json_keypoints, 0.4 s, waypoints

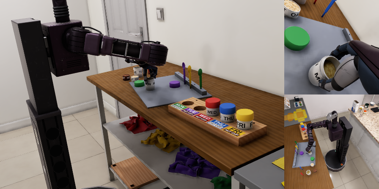R 464 20 60, 0 0 -100, 88 47 0, 46, tips 12 9 104, 20 67 105, 5 68 105, -8 34 51, -18 33 46. Base. Camera -275 -1372 549, 42 84 -34, 88 -47 -9
{"arm": {"points": [463.3, 20.5, 180.0, 434.6, 4.8, 60.0, 492.6, 35.7, 60.0], "thumb": [12.4, 9.4, 104.1], "index": [19.8, 67.4, 105.1], "middle": [5.4, 68.2, 104.9], "ring": [-8.4, 33.6, 50.8], "little": [-17.6, 32.7, 45.6]}, "base": [0.0, 0.0, 0.000]}

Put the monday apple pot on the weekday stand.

{"arm": {"points": [464.1, 10.8, 203.1, 441.8, -1.5, 83.0, 486.9, 22.5, 83.1], "thumb": [13.8, 23.7, 102.5], "index": [18.9, 58.5, 104.3], "middle": [5.4, 59.8, 103.2], "ring": [-8.4, 34.6, 48.3], "little": [-17.7, 33.7, 43.2]}, "base": [0.4, -0.6, 0.000]}
